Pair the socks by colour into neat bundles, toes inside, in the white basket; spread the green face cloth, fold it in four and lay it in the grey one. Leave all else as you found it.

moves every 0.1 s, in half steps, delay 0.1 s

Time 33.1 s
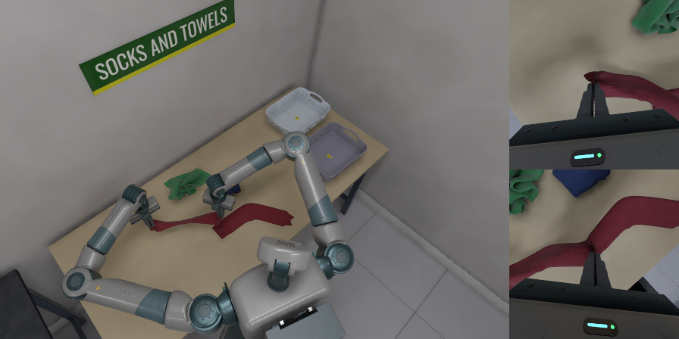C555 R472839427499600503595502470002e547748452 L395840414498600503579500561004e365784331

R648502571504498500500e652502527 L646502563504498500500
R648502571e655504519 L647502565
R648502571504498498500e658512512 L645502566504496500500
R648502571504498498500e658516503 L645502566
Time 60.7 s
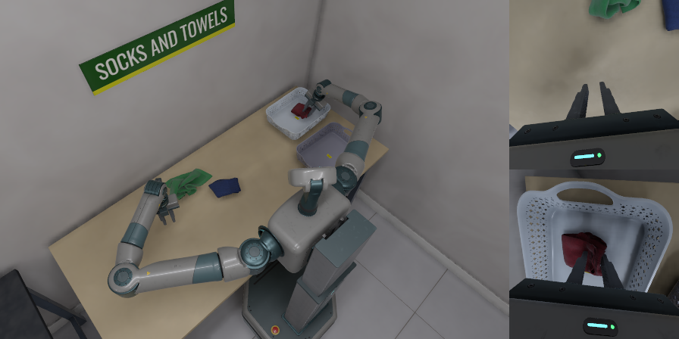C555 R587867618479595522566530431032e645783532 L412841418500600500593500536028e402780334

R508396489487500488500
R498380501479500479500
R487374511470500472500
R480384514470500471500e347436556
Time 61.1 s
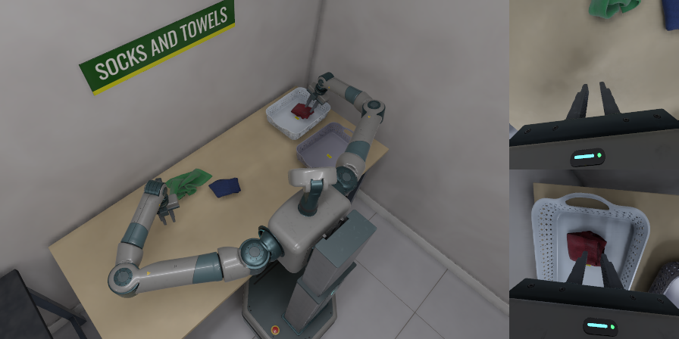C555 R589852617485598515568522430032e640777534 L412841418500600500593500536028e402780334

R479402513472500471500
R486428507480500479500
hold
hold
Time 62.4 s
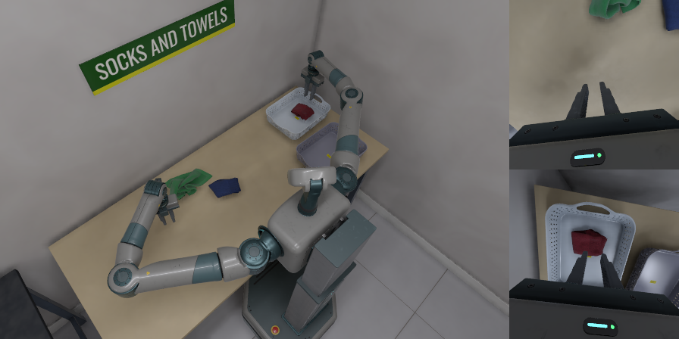C555 R585836619500600500569500428032e619769540 L412841418500600500593500536028e402780334

hold
R498496492
R481498471499496503500
R461498445499488503503
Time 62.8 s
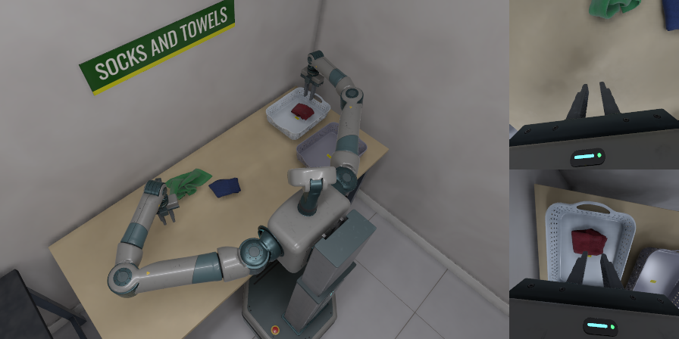C555 R584836618500600500570500428032e621769540 L412841418500600500593500536028e402780334

R436498413499480503500
R418498389499476503500
R405498373498472505500
R401498364498470505500e529496490
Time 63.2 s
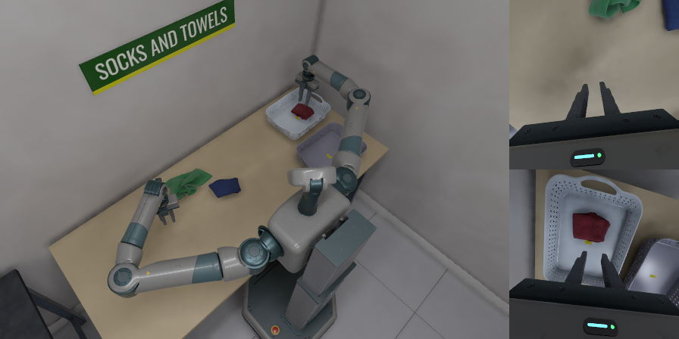C555 R575836606499600500576501435035e627768538 L412841418500600500593500536028e402780334

R400500362496470506500e518490491
R400500362496470506504
R400500362496470506500
R400500362498470505500
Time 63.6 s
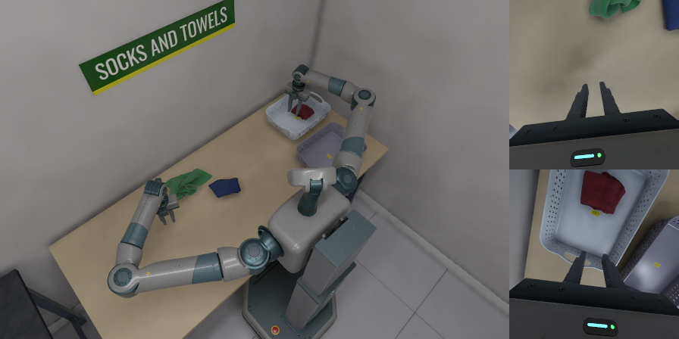C555 R559837585496600499586503448039e632767536 L412841418500600500593500536028e402780334

R397500361498470505500
R397500361499470507503e462486510
R398500363499470507500e452480511
R398500363499470507500e444480513
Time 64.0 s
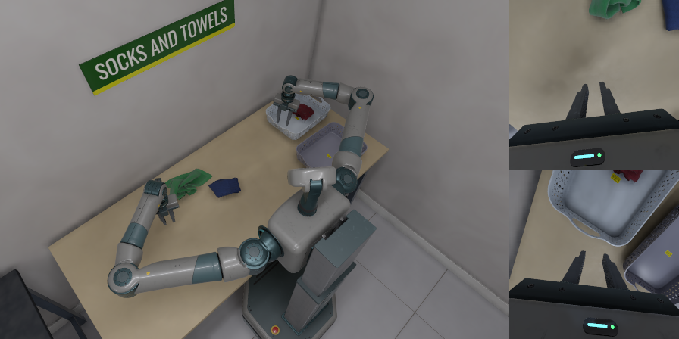C555 R543837564493600499593506463042e629766537 L411841418500600500593500536028e402780334

R400502362498470505500e431480514
R398502363498470505503e420480515
R398502363498470505500e411482515
R398500363499470507500e403480513
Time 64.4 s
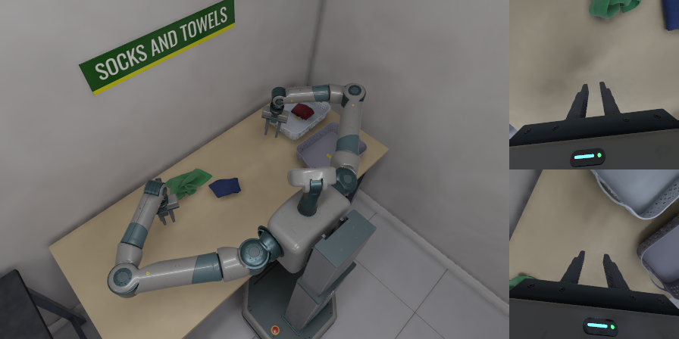C555 R525837541491600498598509480045e616761540 L411841418500600500593500536028e402780334

R400500362499470507500e394478508
R401500364499470507503e386476504
R401500364501470506500
R401502364501470506500
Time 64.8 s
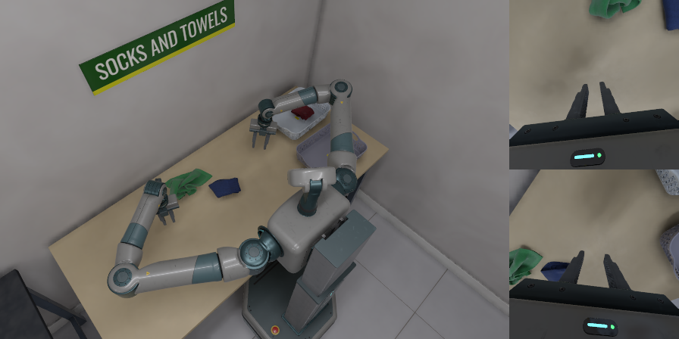C555 R511837522488599496599511495048e604758541 L411841418500600500593500536028e402780334

R402512366501468506500
R403526369502466508500e360500485
R409548376504464507500e361512482
R416564386503464505500e364526479
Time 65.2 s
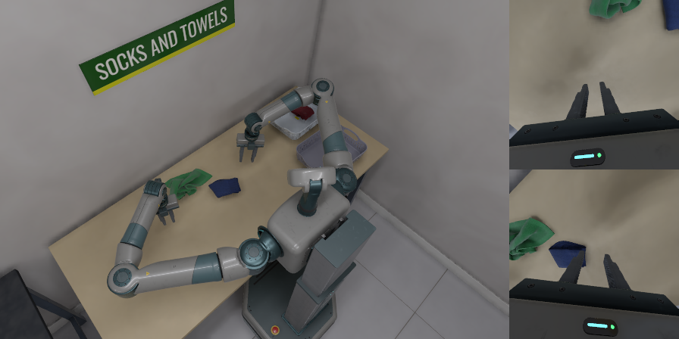C555 R493841499486599496598515515048e577756539 L411841418500600500593500536028e402780334

R433572406503468505500e382538479
R449566429502472504500
R471546456502482504500
hold
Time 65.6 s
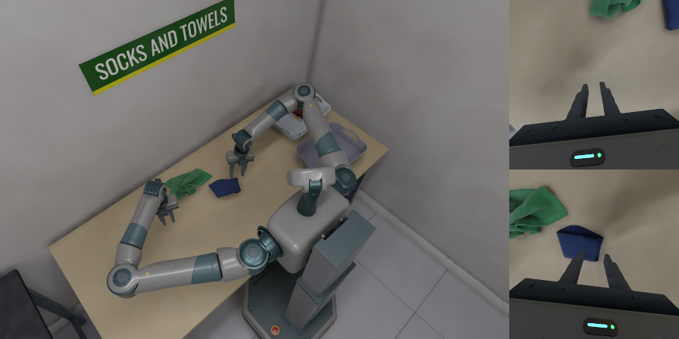C555 R484851487485599495594515529048e563760536 L411841418500600500593500536028e402780334

hold
hold
hold
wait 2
R504500503
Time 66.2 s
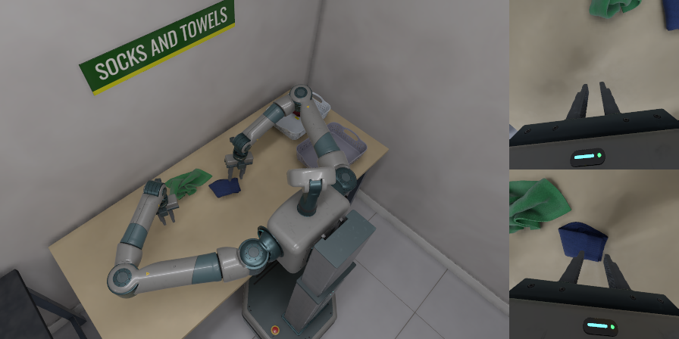C555 R482853485485599495593516532048e560762536 L411841418500600500593500536028e402780334

R504500504
hold
hold
hold
hold
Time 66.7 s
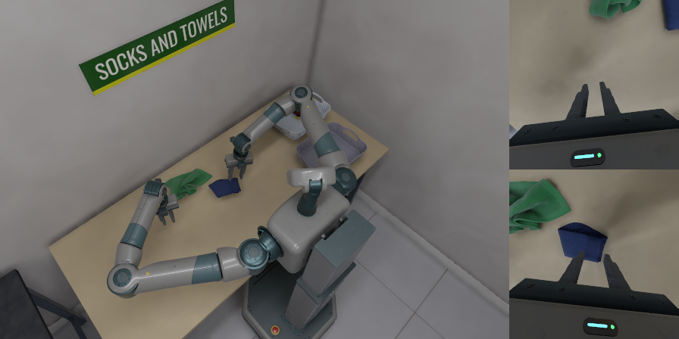C555 R483853486485599495593516532048e560762536 L411841418500600500593500536028e402780334

R499530503500498500505
R496564504501498497507
R494588505
R494590505501498497500e473556500
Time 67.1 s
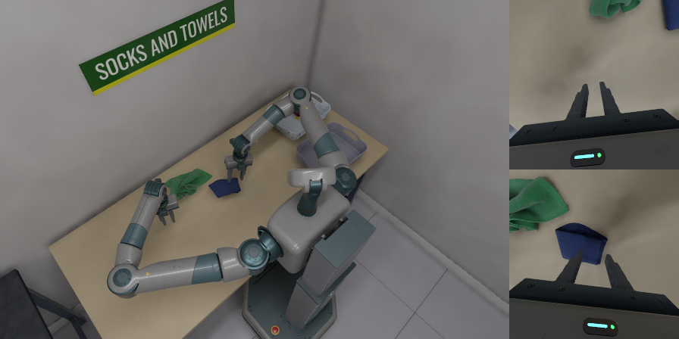C555 R482859486485599495593515532055e559765536 L411841418500600500593500536028e402780334

R497578504e477546498
R498560501
R496538497
R491520496500500500486
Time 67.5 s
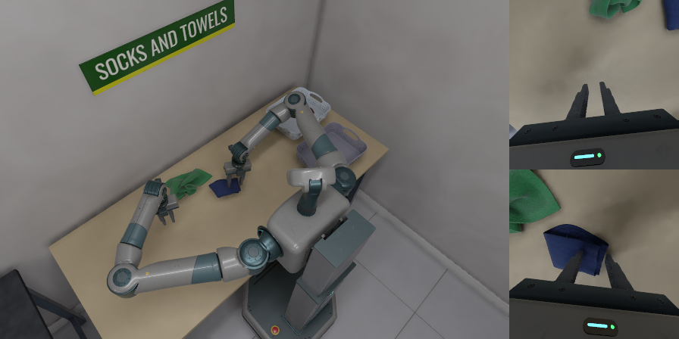C555 R481871487486599495593514533055e555772536 L411841418500600500593500536028e402780334

R487510496
R487508496502500499490
R486508494500500500490
R486510494499500498490
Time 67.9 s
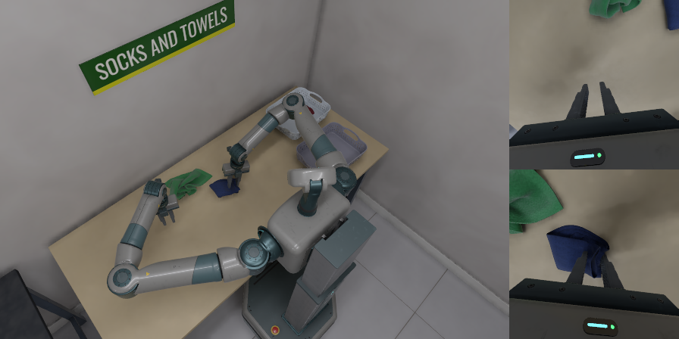C555 R478871486486599495593515533031e553774535 L411841418500600500593500536028e402780334

R483512493499500498490
R486512494501500497490
R487512493501500497490
R491512496501500497492
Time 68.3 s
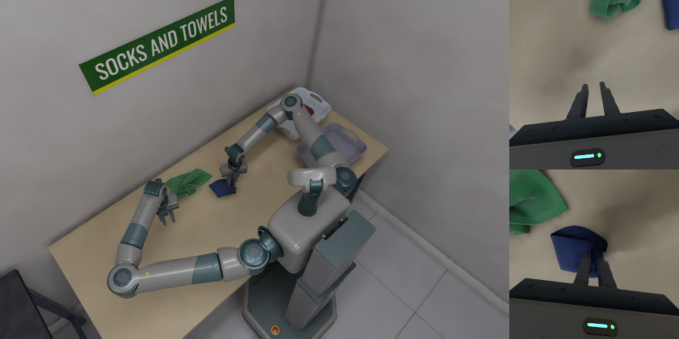C555 R476871485486599495593515533015e551774534 L411841418500600500593500536028e402780334

R496514496499500498492
R499512498499500498494
R502512499499500498494
R501508497501502497495
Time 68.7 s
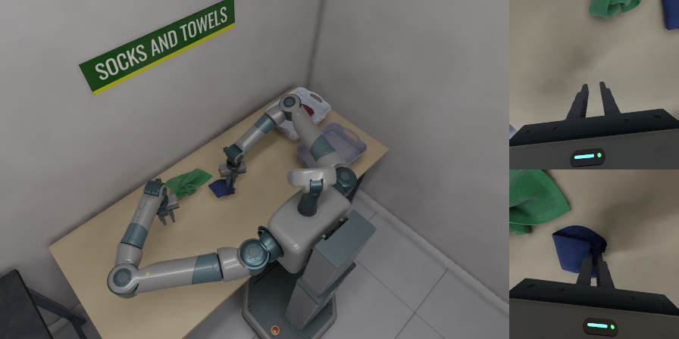C555 R475871485486599495593515533010e549774533 L411841418500600500593500536028e402780334

R490486494502502495500
R477458489504500489500
R462422486504500482500
R456388484507500479500
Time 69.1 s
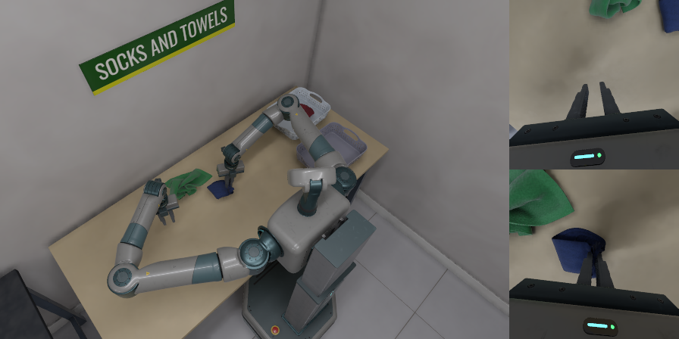C555 R471867484491600497594510533009e544771531 L411841418500600500593500536028e402780334

R467364492506500481500e452416453
R484356504506500486500
R501372515
R510398520
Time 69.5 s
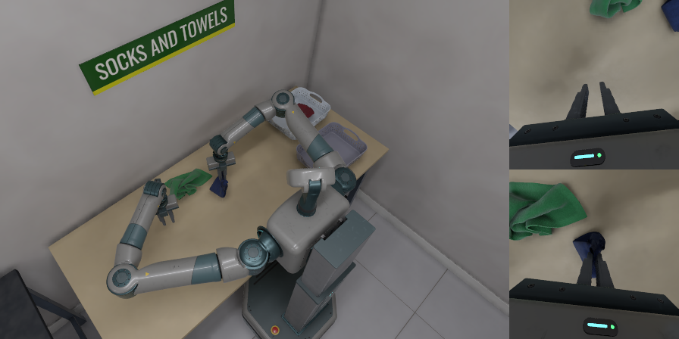C555 R467848483499600500594501533009e539761525 L411841418500600500593500536028e402780334

R510436515
R506464508
hold
hold
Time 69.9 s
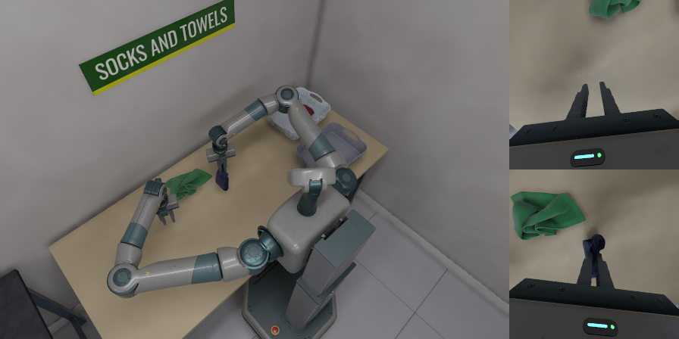C555 R468838486500600500594500533009e542754525 L411841418500600500593500536028e402780334

R504498500
hold
hold
hold
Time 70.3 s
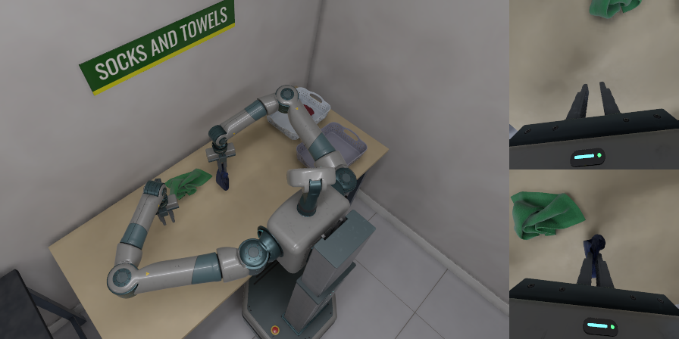C555 R468838486500600500594500533009e542754525 L411841418500600500593500536028e402780334

R518482522500506500500
R535462547500514500500
R557440579500522500500e581470531
R573426602500526500500e601466537
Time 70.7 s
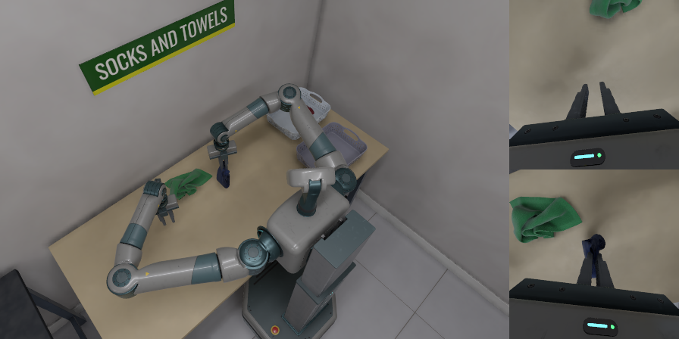C555 R471835490500600500596500529009e545753526 L411841418500600500593500536028e402780334

R586426618500530500500e613470537
R590432625499534498500e618476535
R593446632499536498500e617488533
R595460636499538498500e615498529
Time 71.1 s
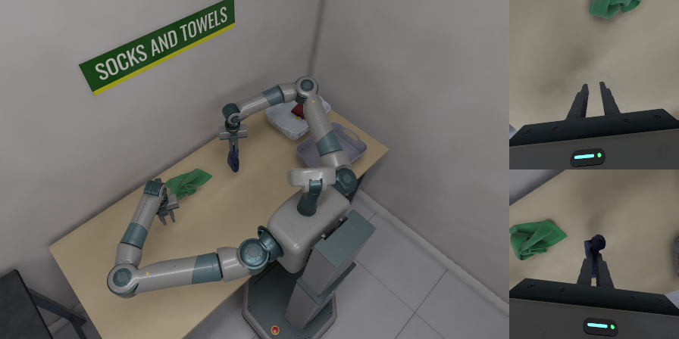C555 R483824508500600500599500514009e562748532 L411841418500600500593500536028e402780334

R597476639502538499500e610508528
R599488640502538499500e606516525
R599496640502538499500e602520520
R598500641502538499500e593524516
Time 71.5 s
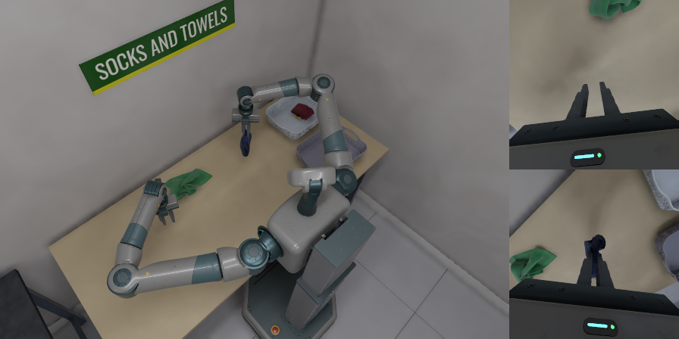C555 R498820530500600499600500493009e581748537 L411841418500600500593500536028e402780333

R598502641502538499500e582524512
R598502641502538499500e576524509
R598502641502538499500e569526508
R599502640502538499500e559524506
